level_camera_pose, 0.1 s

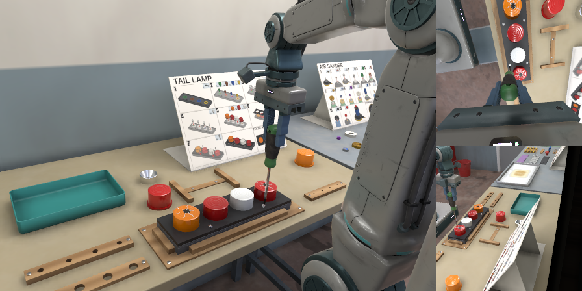R 141 271 692, 1 100 1, -52 0 85, 31. Base. Camera 1351, 2 40 92, 100 -6 0
R535568423501600501448500585031 B500500500

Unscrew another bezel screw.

R535568423501600501497499600000
